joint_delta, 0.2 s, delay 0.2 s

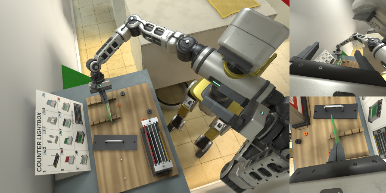R joints 78 85 -91 87 -58 61 -69, 436 -425 974, 28 48 -83, 86 -51 0, 2. L joints 73 2 0 119 92 -92 160, 298 18 1430, 0 -100 -6, -84 3 -53, 110. Torso joints 471. Base. Camera 576 43 1845, -31 -34 -89, -69 72 -3

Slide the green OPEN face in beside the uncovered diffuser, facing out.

R546517550524475577560498 B500500500
